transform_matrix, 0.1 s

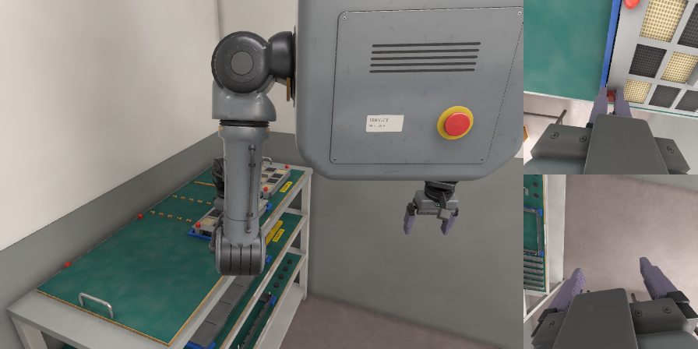R 283 -220 101, 20 0 -98, 1 -100 0, 94. L 322 346 60, 0 0 -100, 94 -35 0, 15. Base. Camera -570 177 656, 91 7 -41, 6 -100 -3
right matrix: 0.980 0.006 0.198 0.283 0.006 -1.000 0.000 -0.220 0.198 0.001 -0.980 0.101; gripper: 0.094
left matrix: 0.347 0.938 -0.004 0.322 0.938 -0.347 -0.003 0.346 -0.004 -0.002 -1.000 0.060; gripper: 0.015
base: 0.000 0.000 0.000

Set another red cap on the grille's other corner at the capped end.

left matrix: 0.347 0.938 -0.003 0.322 0.938 -0.347 -0.003 0.346 -0.004 -0.002 -1.000 0.059; gripper: 0.030
